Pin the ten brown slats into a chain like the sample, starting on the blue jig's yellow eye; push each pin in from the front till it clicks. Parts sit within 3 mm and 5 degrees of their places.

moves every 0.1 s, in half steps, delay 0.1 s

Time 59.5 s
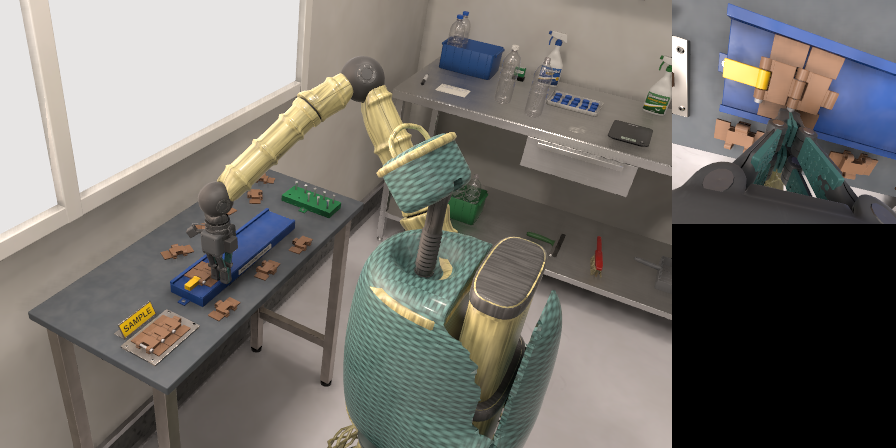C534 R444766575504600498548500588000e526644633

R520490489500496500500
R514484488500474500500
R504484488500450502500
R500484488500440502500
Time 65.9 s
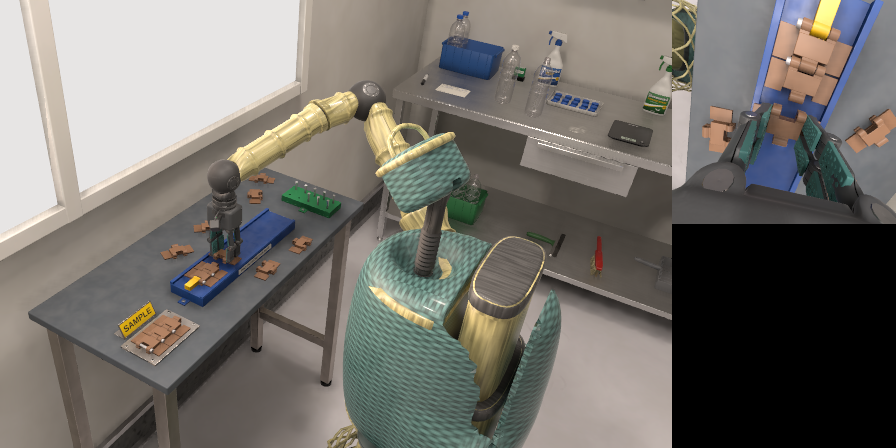C534 R443762597500600500412500547041e533674671

hold
R502506502
R499512504
R495512503
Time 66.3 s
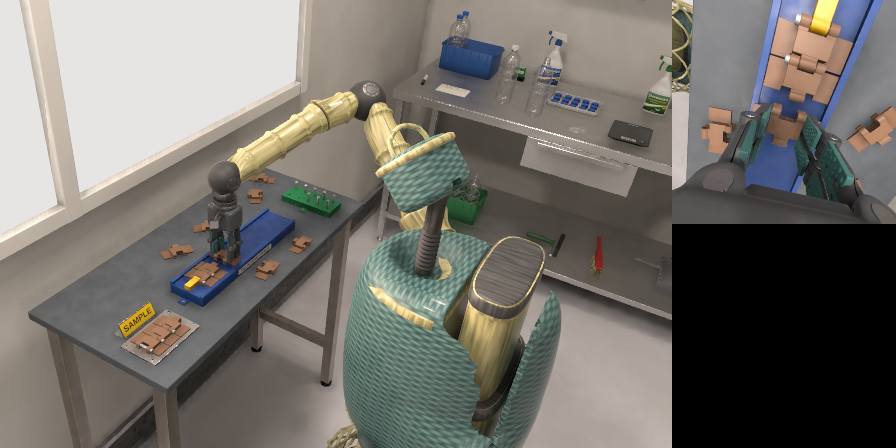C534 R443763598500600500412500548041e533674671

R492510501
R494508499
R496508497
R497506495
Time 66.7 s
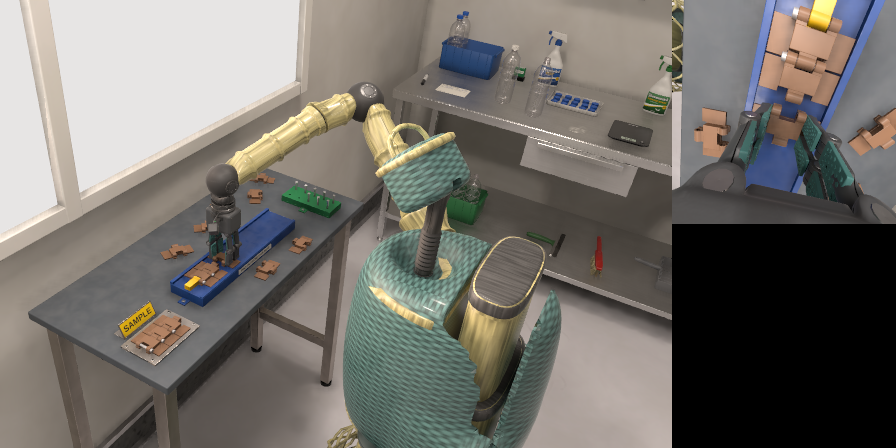C534 R442765598501600500412500548041e532675671

R495504493
R492504489
R490504486
R493504491
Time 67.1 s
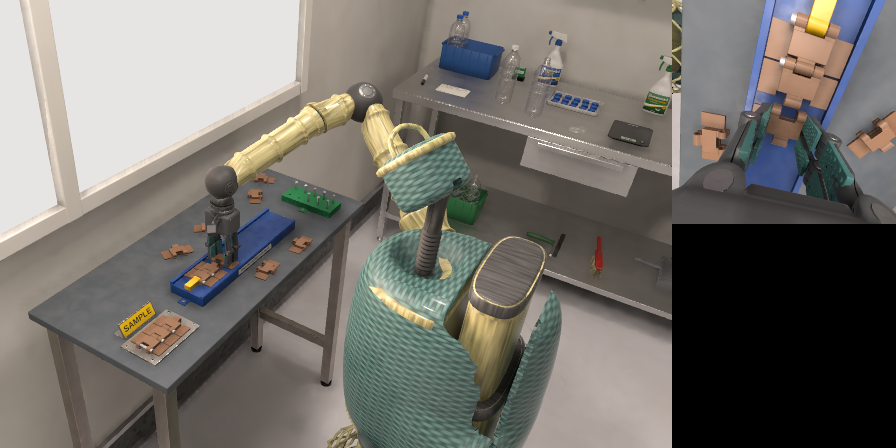C534 R441765596500600500412500548041e531675670

hold
hold
R493504491
R490504484
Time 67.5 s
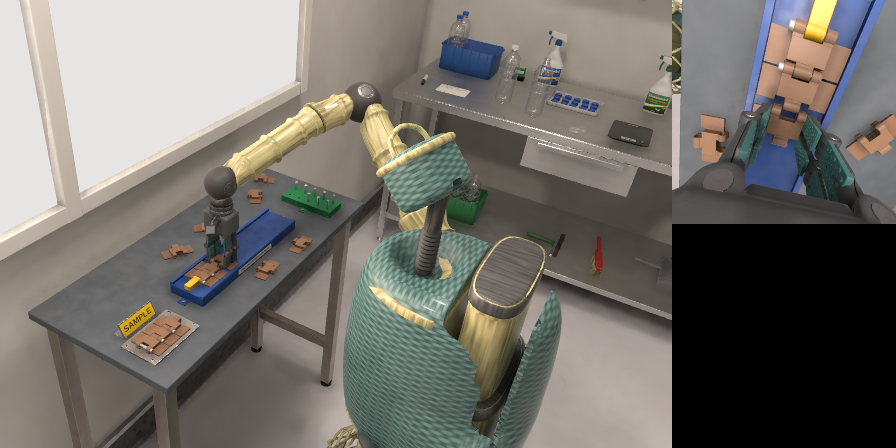C534 R441765596500600500412500548041e530675669

hold
R497504495500500500512
hold
hold
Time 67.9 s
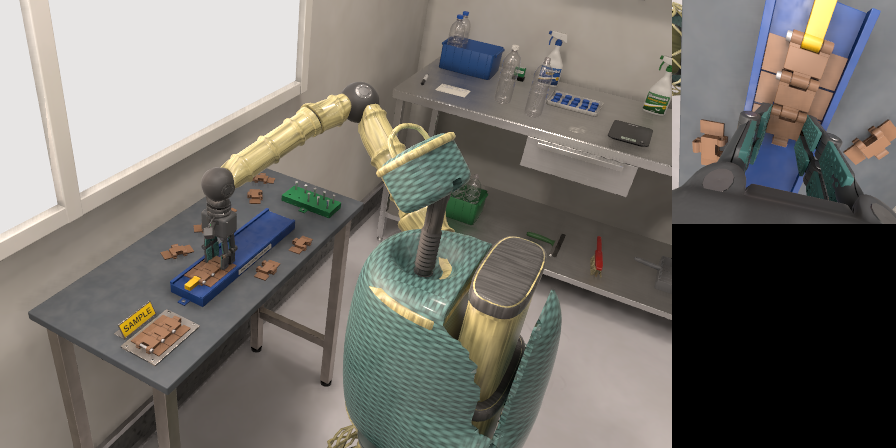C534 R440766594500600500412500548048e528675668

hold
R500494498
R500480500
R502464502500502500500
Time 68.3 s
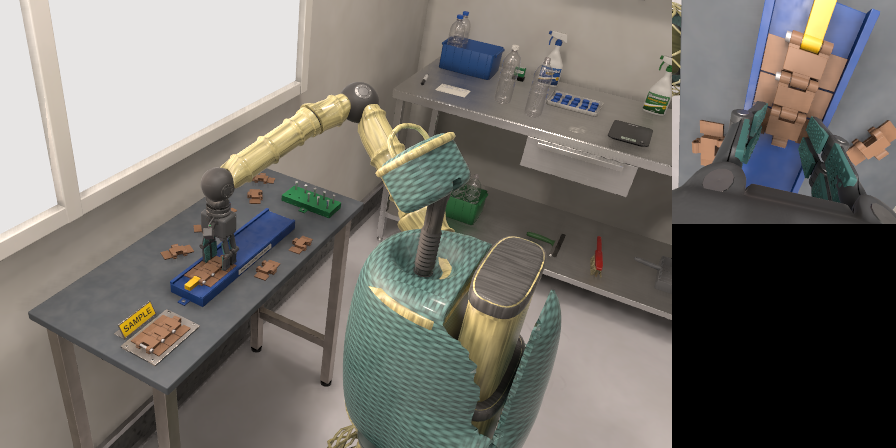C534 R440765594500600500412500548054e528675668

R508454517504504499500
R517454537511506494490
R527468567518512488500
R535484590525516483500
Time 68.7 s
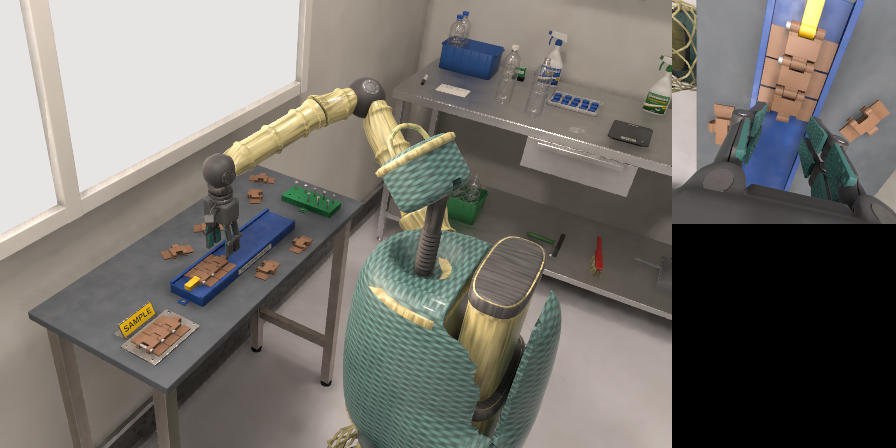C534 R442756600503600506414500551046e532670667

R542494603527518482500
R543496607527520480500
R544496612530520476500
R543498611528518476500
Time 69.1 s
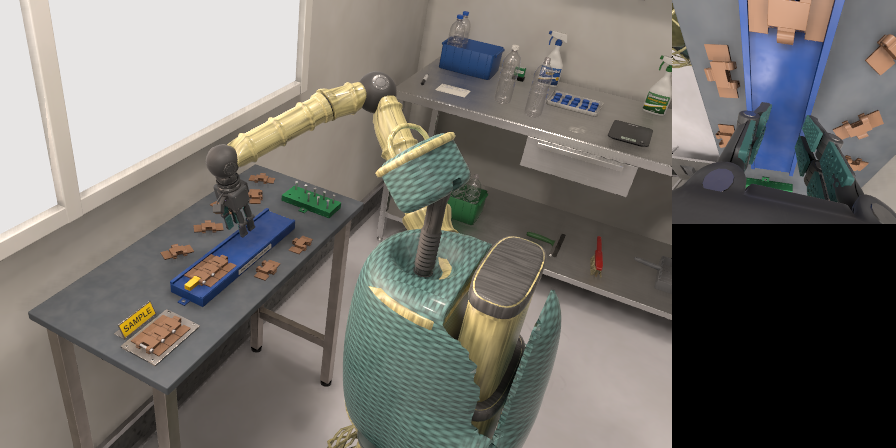C534 R451754622519595523423501563044e539666668

R543498609528518476500
R545498610528520474500
R545498610526520473500e499472476
R543498607524520473500e490444444
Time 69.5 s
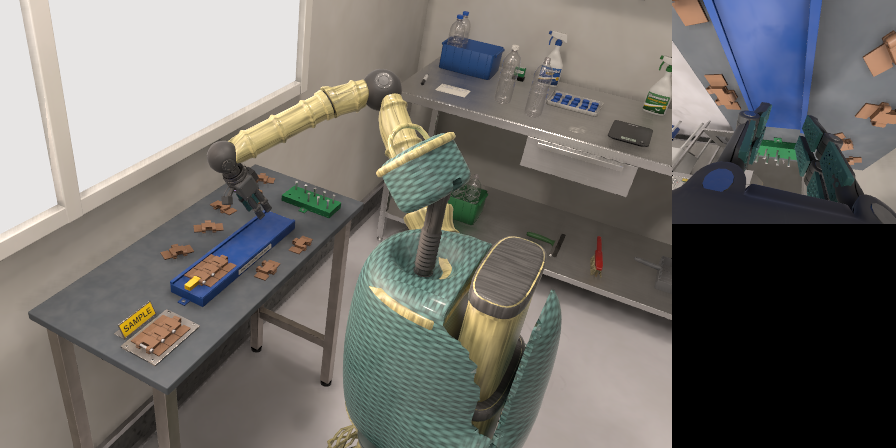C534 R461754647541584536433501574044e543664668

R543496607524520471500e477436424
R543494607522518471500e463448422
R543496609520518471500e454462427
R543496611520518471500e444480439
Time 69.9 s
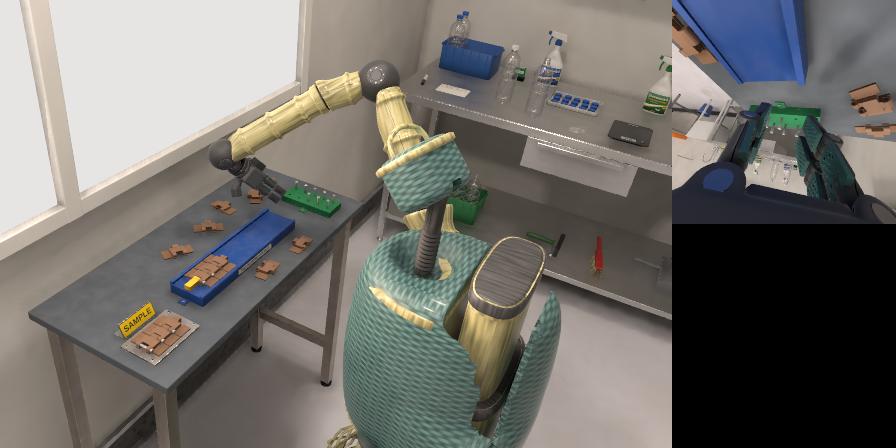C534 R470753668560569540443502582044e539652654

R543496609521518469500e433494444
R541496605518518470500e423506444
R537496594516516472500e428516455
R531496577514512476500e436524470
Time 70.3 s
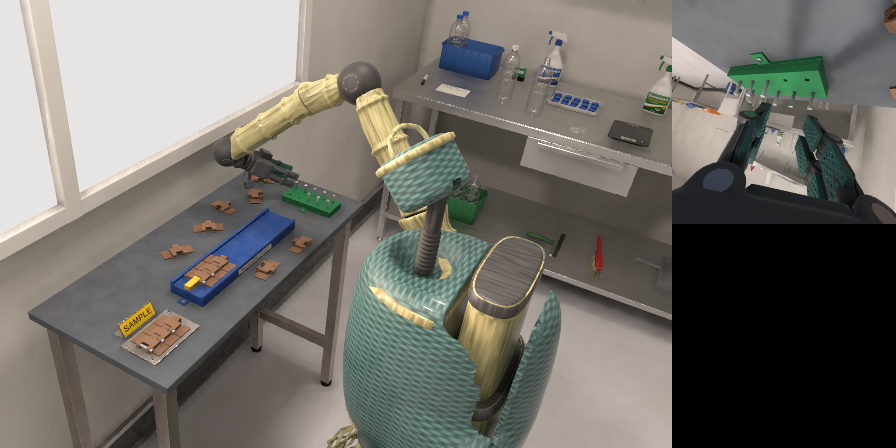C534 R480752692580548537457501590044e525651642

R522498556509508483500e451522477
R514500532506504489500e466516481
R506498515e481508489
Re493502495
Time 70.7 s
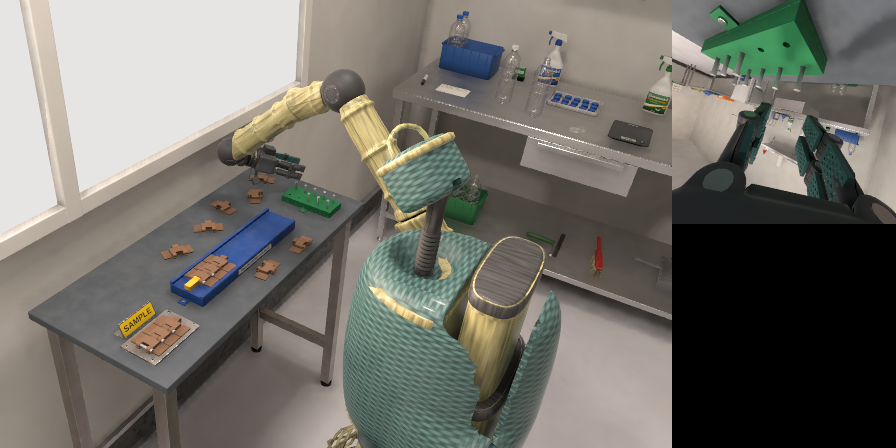C534 R485752705588534533464501593044e515655638

hold
hold
R500518500500500500478
R500536498
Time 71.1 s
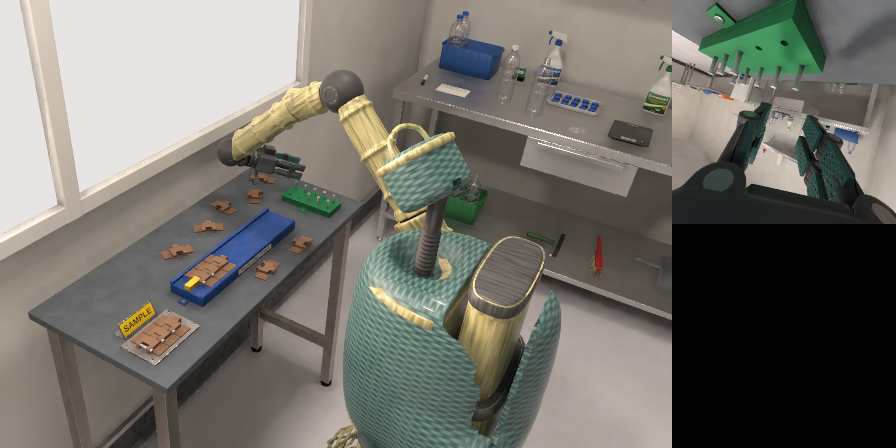C534 R485752705588533534464501593043e514655637

R500538500
R500528500
R500518498
R500512498500500500478
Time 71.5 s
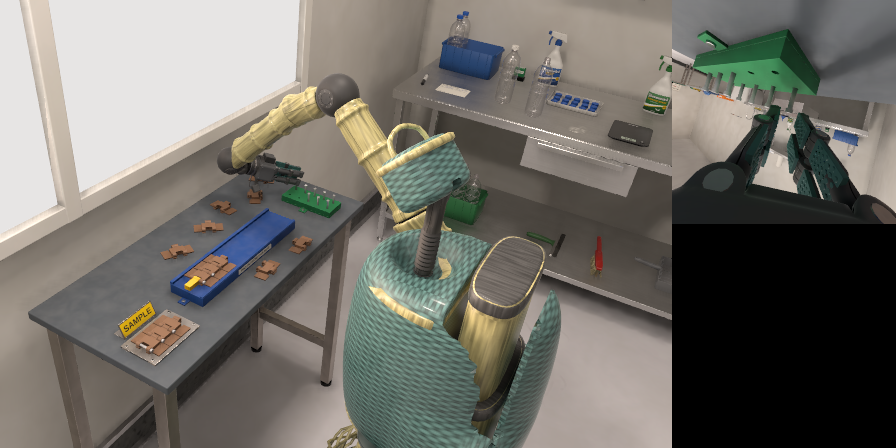C534 R485760705588533534464501593022e512659639

hold
hold
hold
R500496500
R500476500
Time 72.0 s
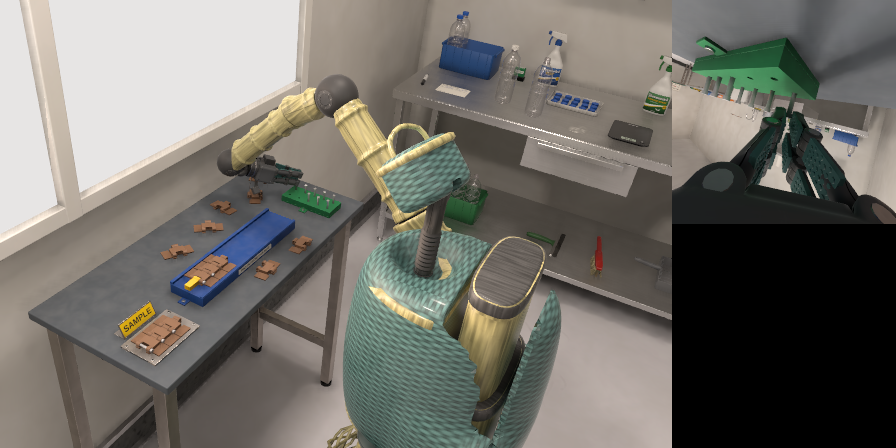C534 R485761705588533534464501593008e511660640

R501452496
R498438484499502504500
R495442467497506510500
R489464436493512521500e533458479
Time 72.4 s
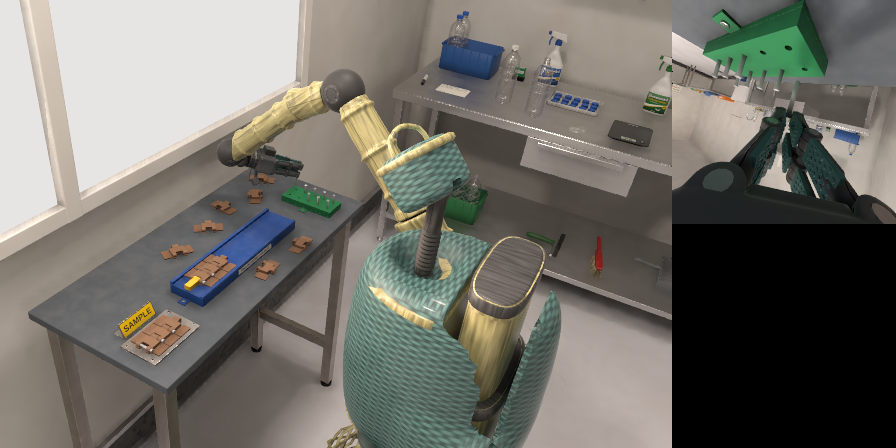C534 R485750703588536533465500594008e515655637

R483490407490518529500
R480502388489522535500
R479510382490524539500
R479512380490526541500e553458485
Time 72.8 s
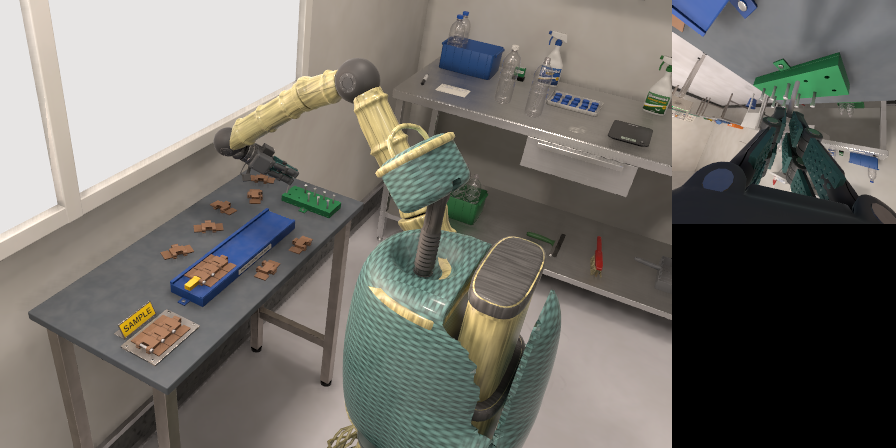C534 R482748685582553521475500597008e523646633

R477510377492526541500e555458482
R475510379494526542500e573470515
R477512381496524542500e595494566
R478512384496524542500e603514598
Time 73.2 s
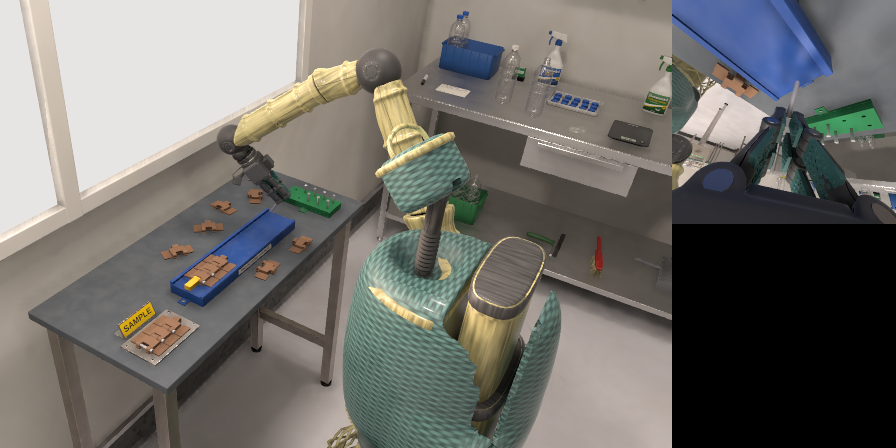C534 R476751655561579504495499600008e536638631

R479512382498526542500e596530605
R477510379500526542500e579540596
R475510377502526543500e561542580
R477508381504524543500e540514532
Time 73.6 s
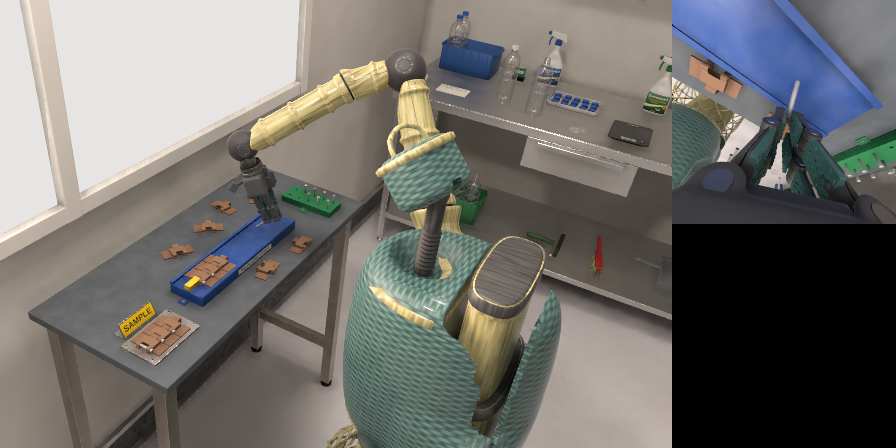C534 R471754629534594497513499599008e555642651

R477510381506524541500e523498505
R475508379508524542500e508478475
R476512385508522540500
R478514398509520536500
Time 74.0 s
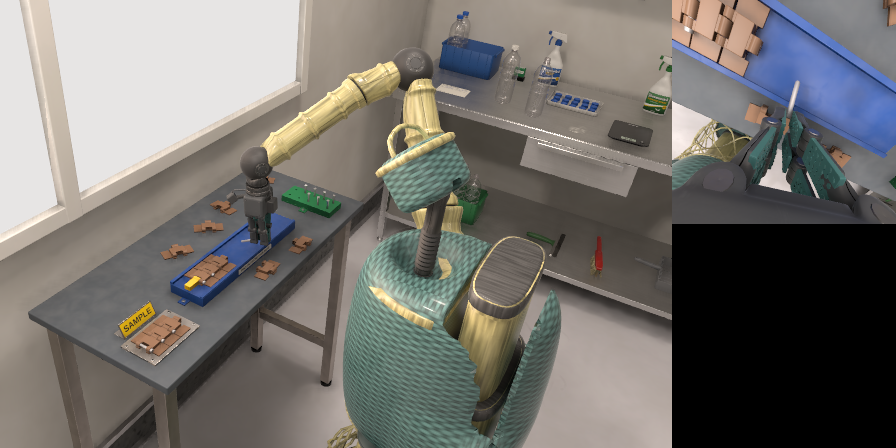C534 R466756604503600500530499595008e560642651

R480518412510518530500
R482524431509514523500
R482530445507512519500
R483530453506510517500e468474417
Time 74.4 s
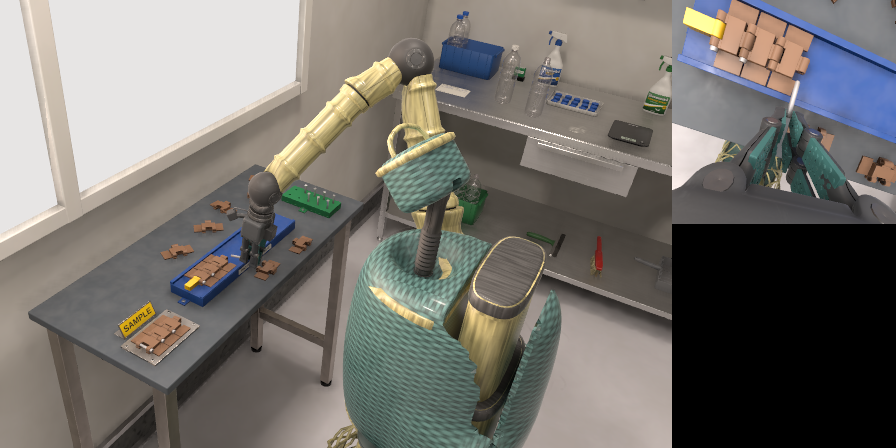C534 R462759588485599508541499591008e555629629

R484526457506508515500e467484433
R488520468505506511500e475488446
R495512481503504507500e486490458
R499506490501502504500
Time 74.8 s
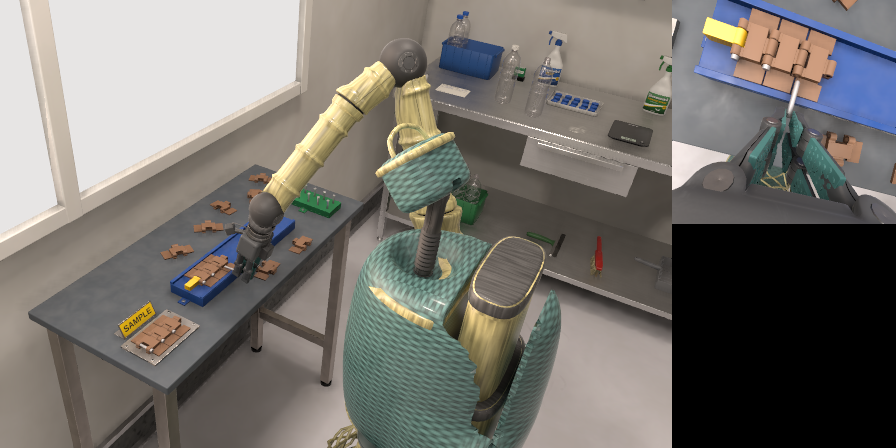C534 R458765578475596514547500588008e548625613

R500502498
hold
hold
R495502503
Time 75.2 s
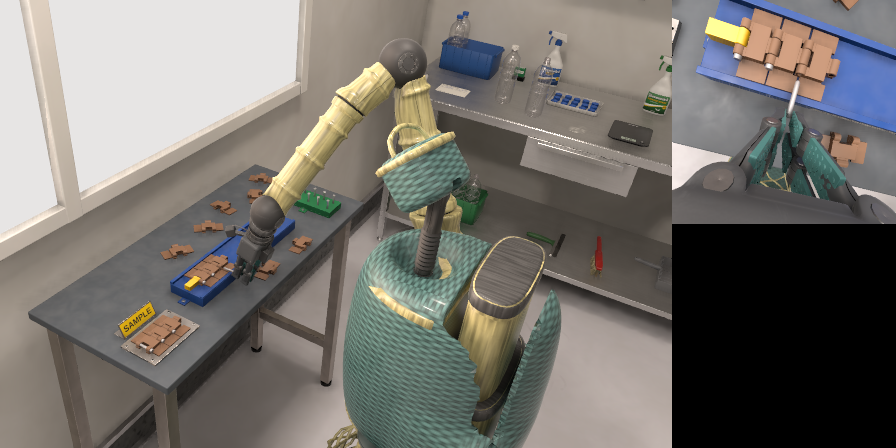C534 R458766578474595514548500588008e547624610

R491504505
R491504505
R493502505
R491500505
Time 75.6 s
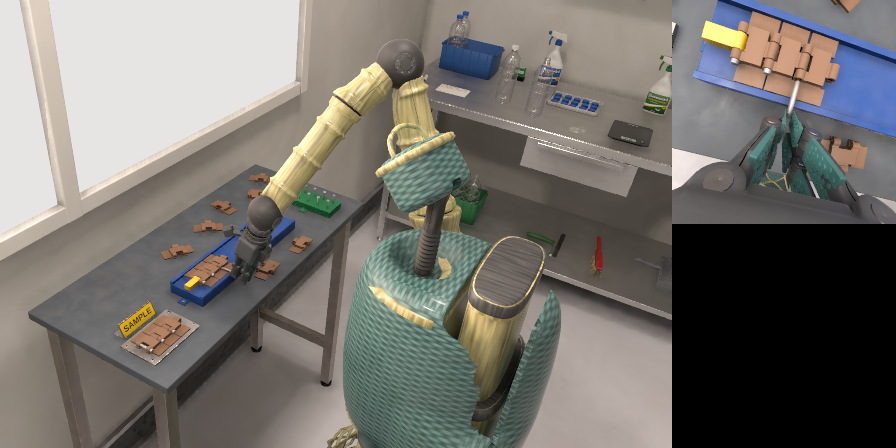C534 R457766579474595514548500588008e546625610

R491498505
R493500503
hold
hold
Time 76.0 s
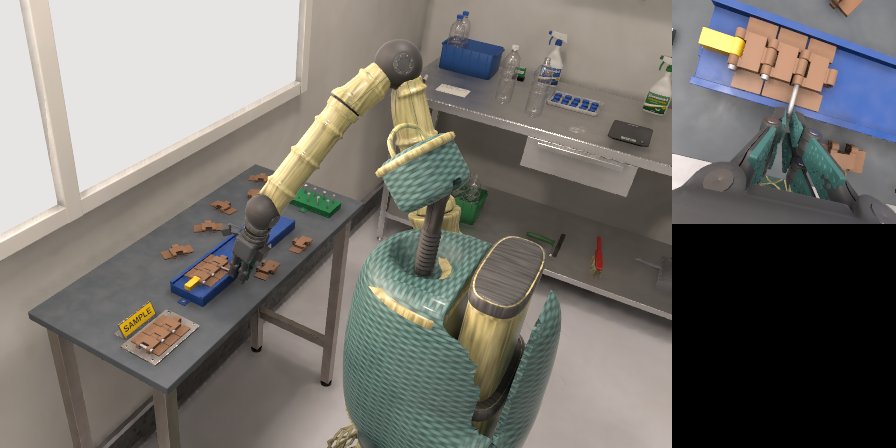C534 R455766580474595514548500588008e545625611

hold
R496498499
R492498501
R492500503
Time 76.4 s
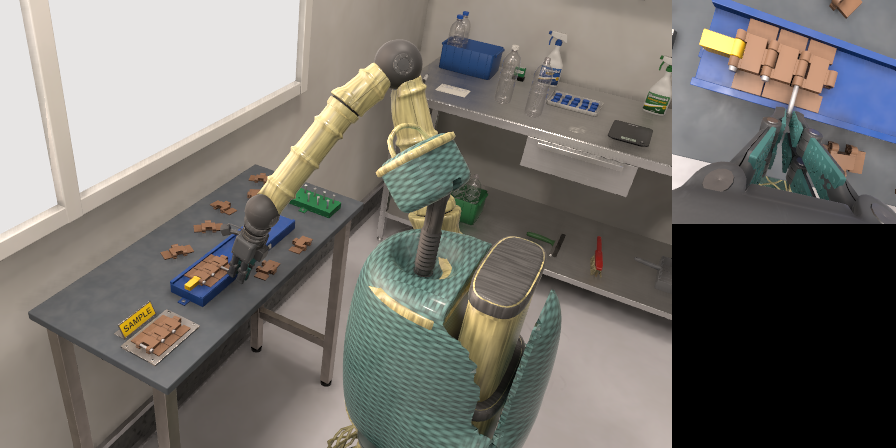C534 R455766580474595514548500588008e545625611

R491500505
R489500506
R487500508
R489500508
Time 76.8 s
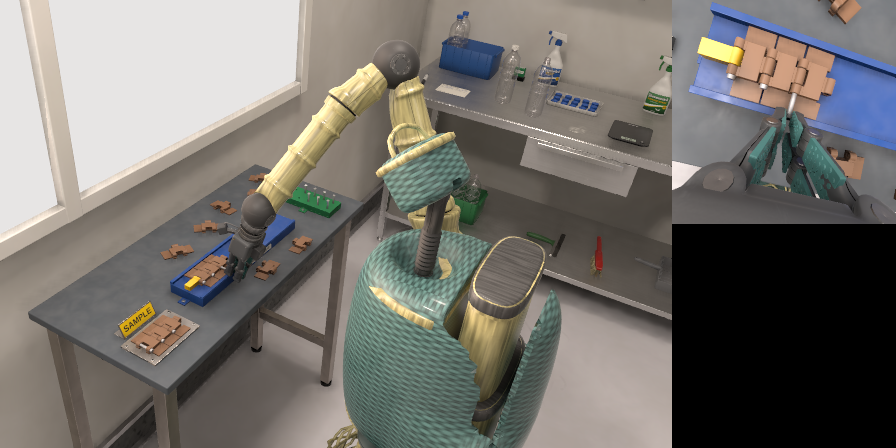C534 R453766581474595514548500588008e543626612

R491500505500500500510
hold
hold
hold
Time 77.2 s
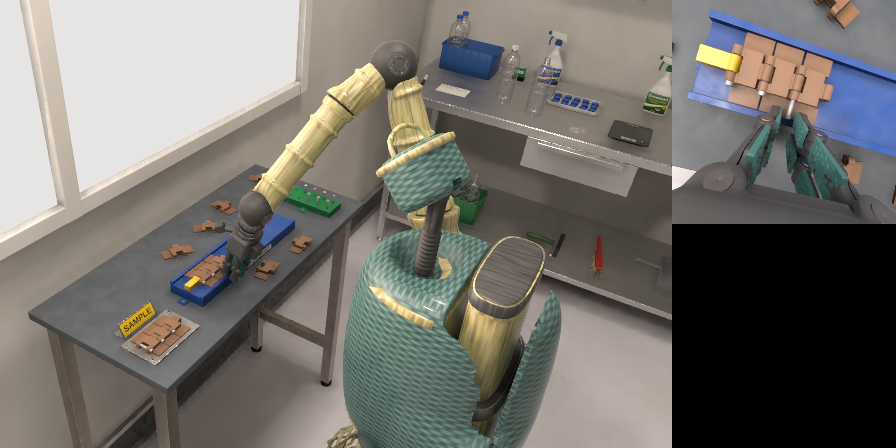C534 R451766582474595514547500588018e543627614

R500502500498500498500
R504500499492500487500
R509498495486500474500
R511498495482500469500
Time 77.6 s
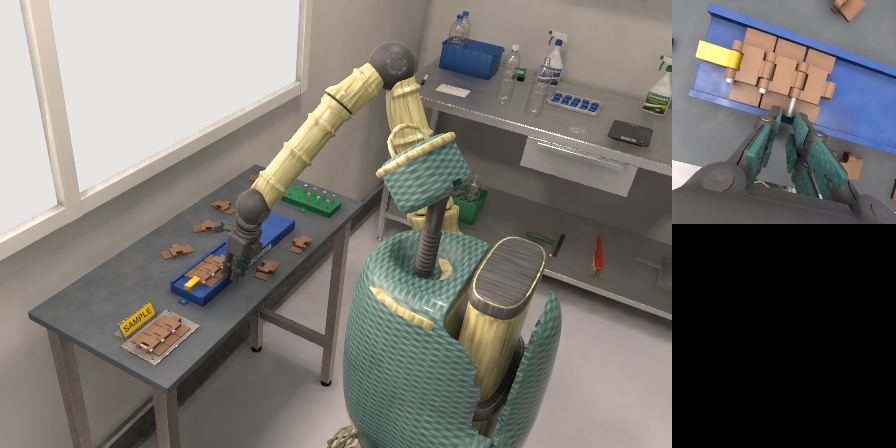C534 R452766581481598510548500588018e542629619

R511496494482500469500
R509496493485500476500
R505498497490500482500
R502498498
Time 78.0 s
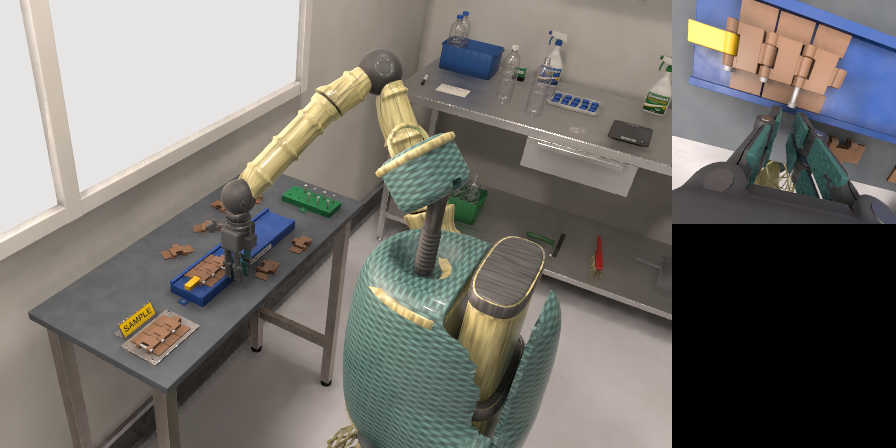C534 R454765580501600499548501588018e537640636

hold
hold
R500500500500500500482
hold
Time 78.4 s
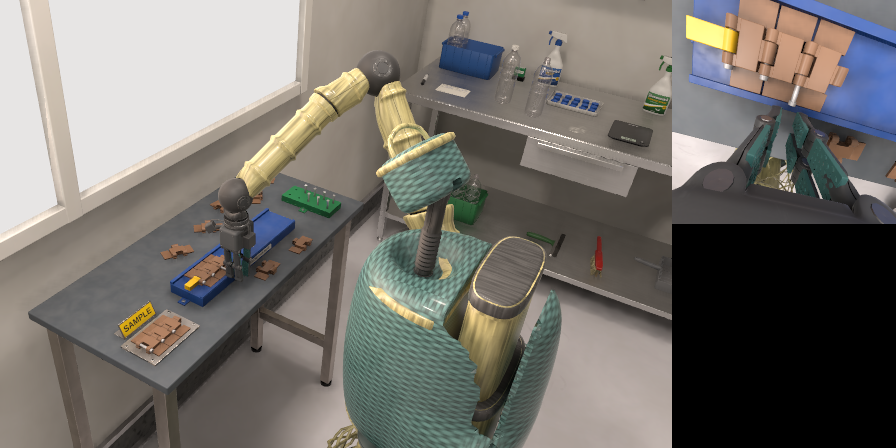C534 R454765580503600498548500588018e536641638

hold
R500500498
R494500501
R485502508
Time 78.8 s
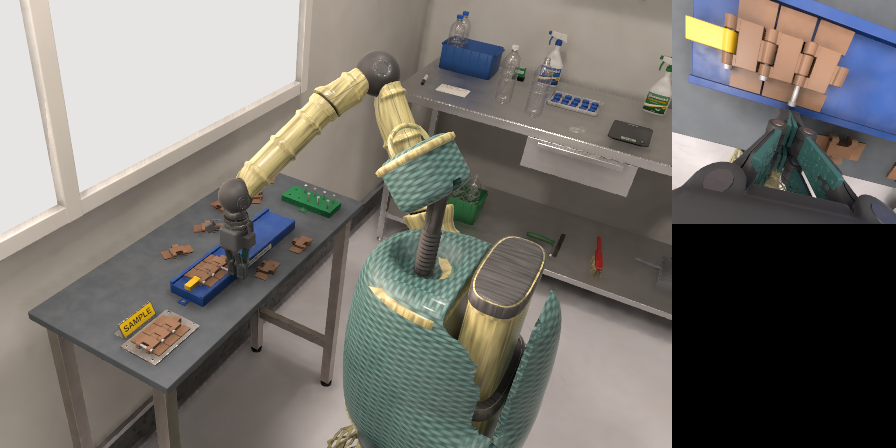C534 R454765580503600498548500588000e536641638

R478502513
R476502513
R476502513
R478502511
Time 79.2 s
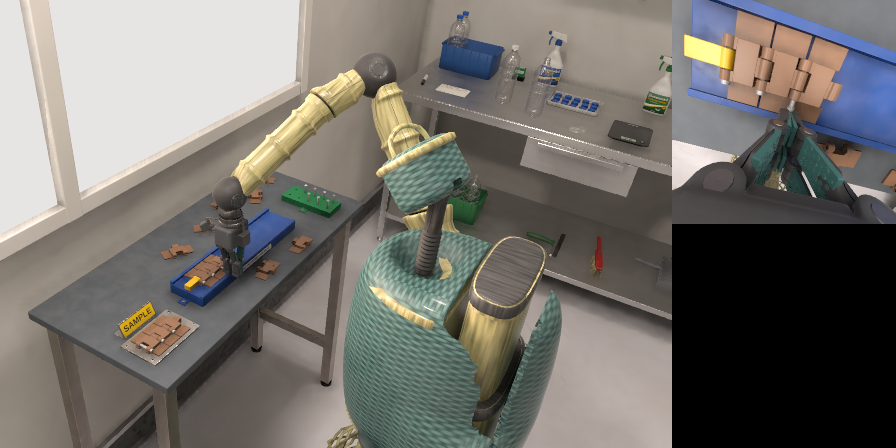C534 R450766582503600498548500588000e534643639

R480500509
R485500508
R484502510
hold
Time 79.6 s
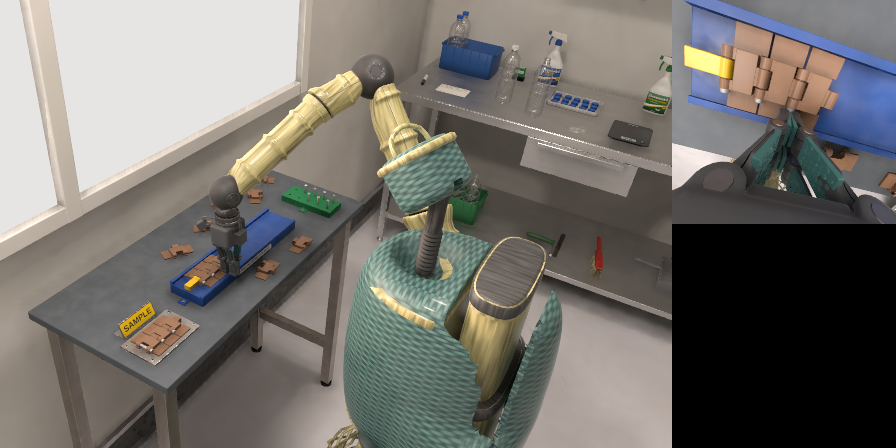C534 R448766583504600497548500588000e532644639

hold
R493502503
R504500499
R513496494e514486488
R517490492500498500500
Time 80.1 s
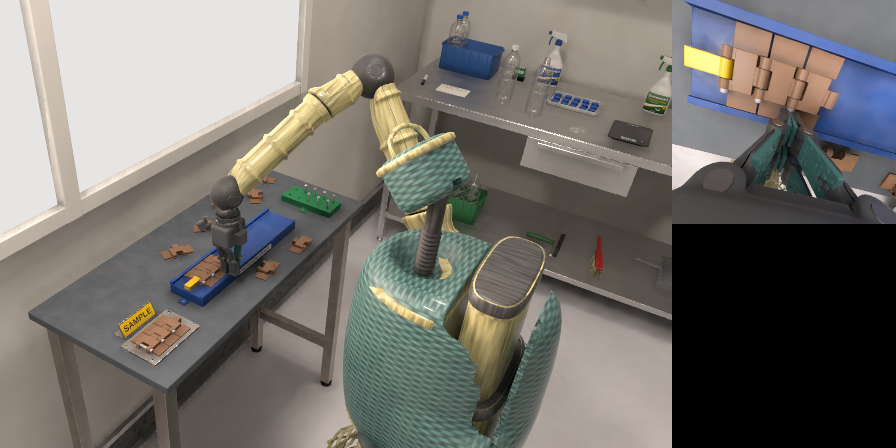C534 R449766583503600498548500588000e533644639

R502476498500484500500
R484466510500468500500
R471466518500454500500
R469472522500446500540
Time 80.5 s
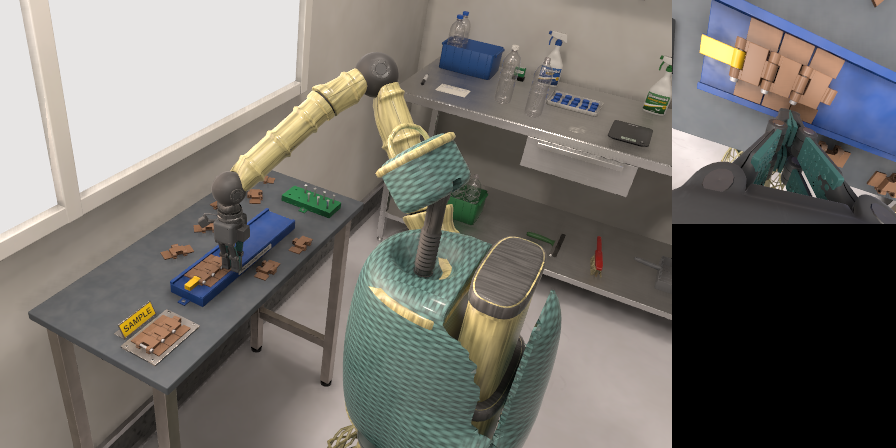C534 R450762583503600498540500592000e535644641

R466484523502442502540
R464494523502442502540
R464500523500442500540
R464502523500442500519e480536527
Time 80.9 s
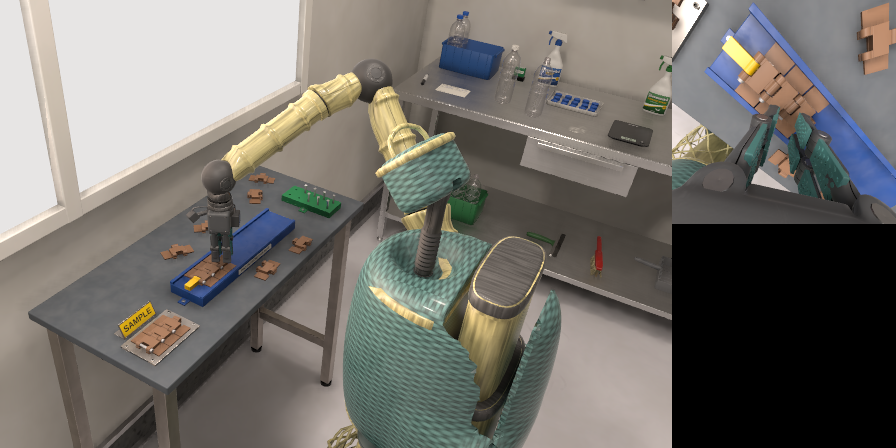C534 R442757588503600500494500600037e532652649

R466502523500442502500
R467500521500444502500
R464498523500442502500
R464500523500442500500
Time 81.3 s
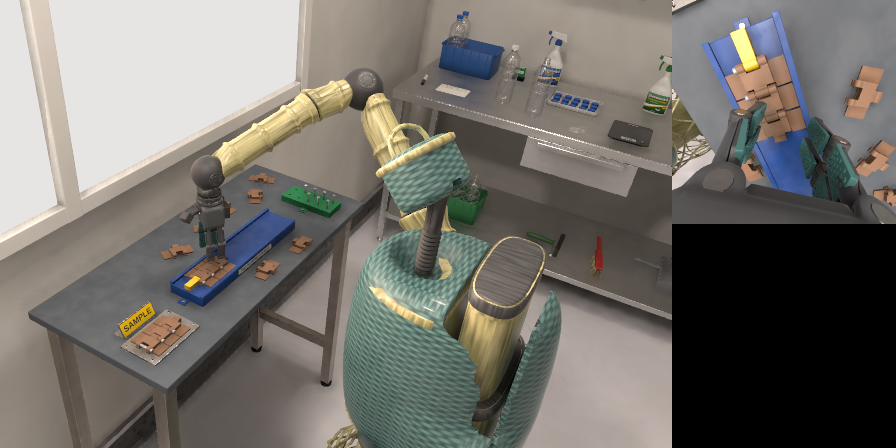C534 R434757594502600501451501587056e528661656

R467500521500442502500
R467500521500442502500
R466500523500442502500
R464500523500442502500
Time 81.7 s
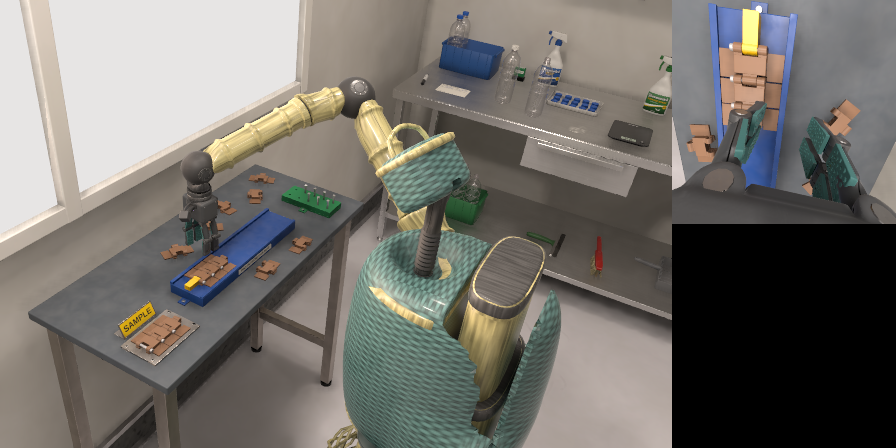C534 R426757599501600501418501558056e524669661

R465500521500442500500
R464500523502442500500
R466502523500442502500
R467502521500442502500
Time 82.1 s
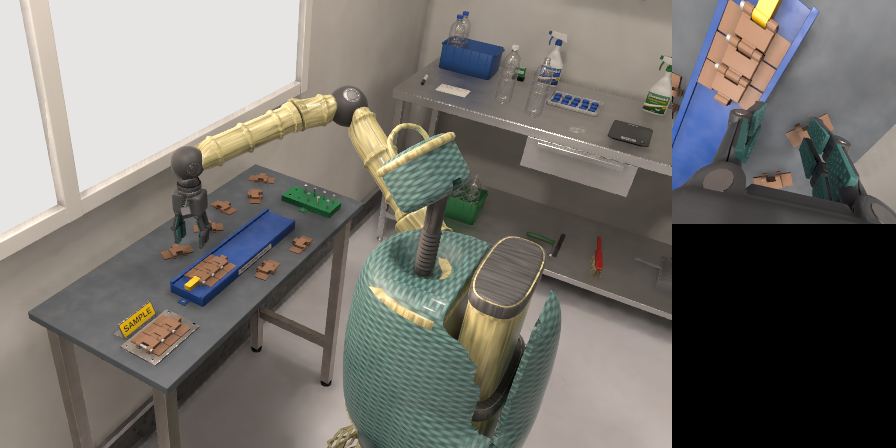C534 R418757604501600501401501516056e520677664

R466508523500444500500
R467518521500444500500
R467526519500446502500
R471530518500452502500
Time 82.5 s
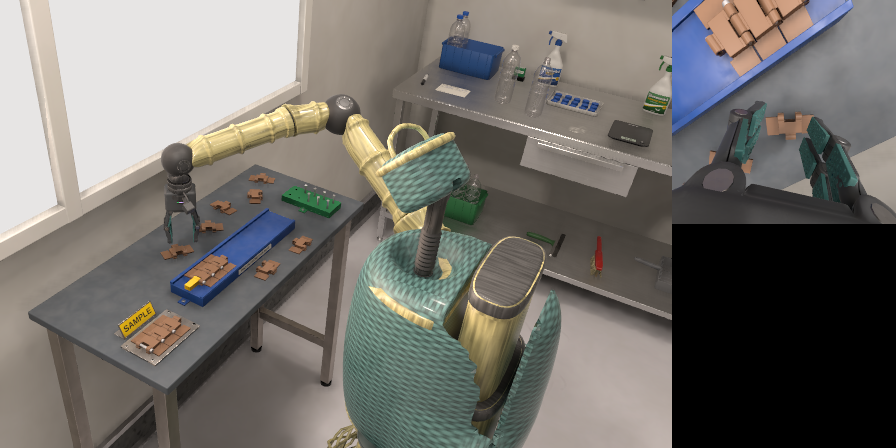C534 R412758609500600500402500478056e515685666

R478524513500464500500
R487516508500476500500
R493508503
hold
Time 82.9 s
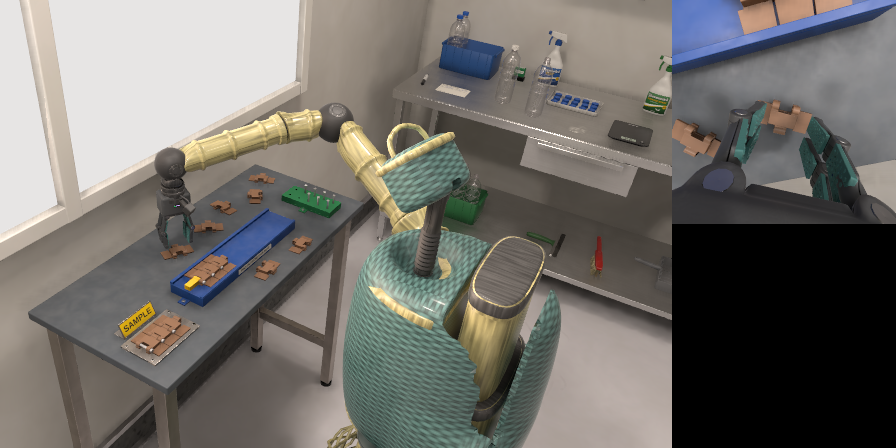C534 R406765613500600500415500447056e512692667

hold
R500508500
R502518500500498500500
R502530502
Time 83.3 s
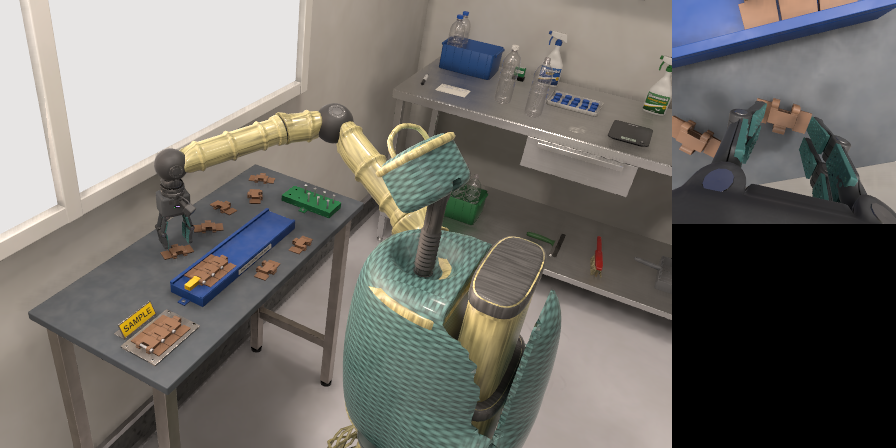C534 R406765613500600500416500446056e512692667

R502536502
R502528500
R500516500502500500476
hold
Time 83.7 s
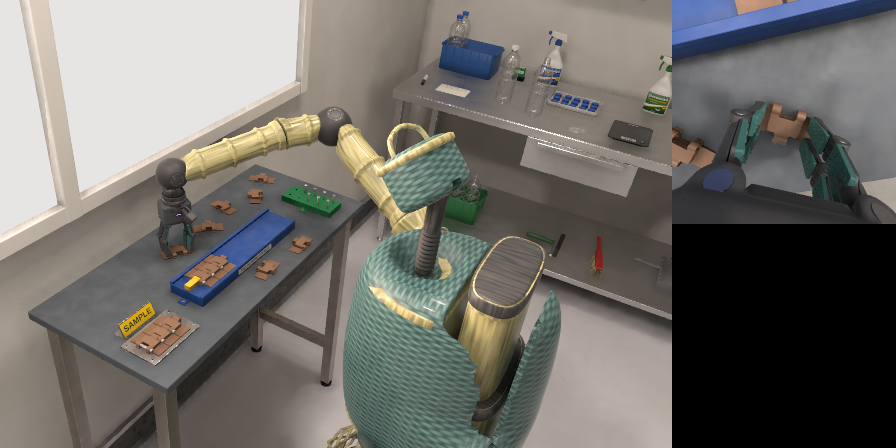C534 R406772613500600500416500445056e511695669

R500502498
hold
R500496500
R500482500
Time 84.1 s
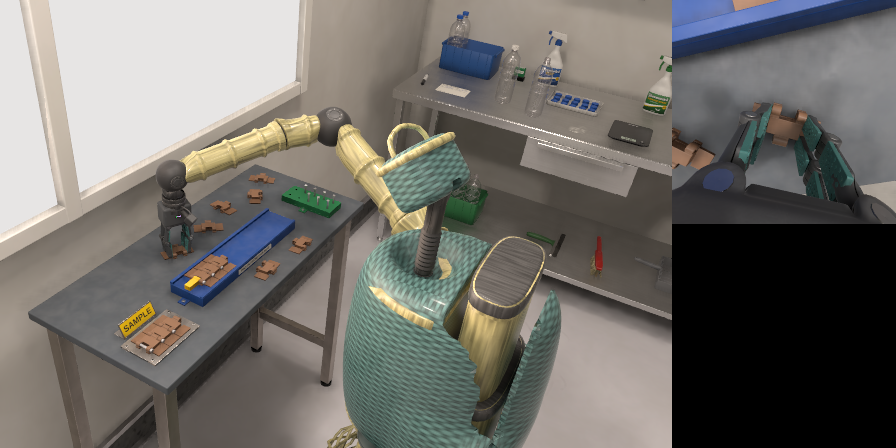C534 R406773613500600500416500445041e511695668

R500464498500502500500
R505444497500504500500
R510436497500508500500
R527446496500520500500
